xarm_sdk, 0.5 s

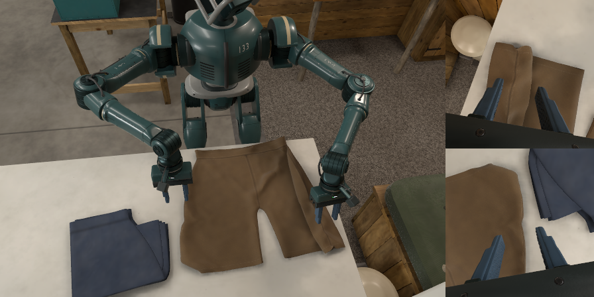R 553 -200 185, 26 1 -97, 0 -100 -1, 46. L 635 262 99, 37 1 -93, 12 -99 4, 47. Base. Camera 1025 -117 1086, -57 7 -82, 12 99 0
right.set_servo_cartesian([552.8, -200.1, 184.5, -179.4, -14.8, -0.3])
right.set_gripper_position(354)
left.set_servo_cartesian([635.4, 261.9, 99.4, 177.6, -21.8, 7.9])
left.set_gripper_position(360)
base.move(0.0, 0.0, 0.0)

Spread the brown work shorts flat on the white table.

right.set_servo_cartesian([552.7, -200.2, 184.2, -179.5, -14.8, -0.2])
left.set_servo_cartesian([649.8, 267.0, 47.0, 180.6, -22.1, 9.2])
base.move(0.1, 0.1, 0.0)
